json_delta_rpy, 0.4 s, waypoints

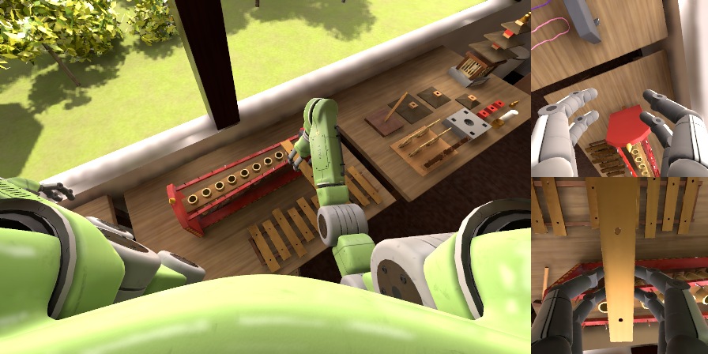R 493 -142 272, -4 6 -100, -50 86 7, 36, tips 18 -26 146, 18 26 146, -18 26 146, -18 -26 146. L 260 600 386, 0 0 -100, 99 15 0, 64, tips 18 40 147, 18 -39 146, -18 -39 146, -18 40 146. Base. Head 0 63. Camera 97 1 926, 45 0 -89, 0 -100 0

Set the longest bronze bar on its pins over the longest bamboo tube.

{"right": {"position": {"x": 6.9, "y": 146.2, "z": 18.6}, "rotation": {"roll": 2.8, "pitch": 1.1, "yaw": 0.0}, "grip": 0.17, "thumb": {"thumb_x": 0.0, "thumb_y": 13.6, "thumb_z": -3.9}, "index": {"index_x": 0.0, "index_y": -19.9, "index_z": -6.4}, "middle": {"middle_x": 0.0, "middle_y": -18.9, "middle_z": -5.5}, "ring": {"ring_x": 0.0, "ring_y": 20.2, "ring_z": -6.7}}, "left": {"position": {"x": -0.4, "y": 0.4, "z": 0.2}, "rotation": {"roll": 0.1, "pitch": 0.0, "yaw": 0.0}, "thumb": {"thumb_x": 0.0, "thumb_y": 0.5, "thumb_z": 0.3}, "index": {"index_x": 0.0, "index_y": 0.0, "index_z": 0.4}, "middle": {"middle_x": 0.0, "middle_y": 0.0, "middle_z": 0.4}, "ring": {"ring_x": 0.0, "ring_y": 0.0, "ring_z": 0.4}}, "base": {"forward": 0.1, "left": -0.1, "turn_left": 0.0}}
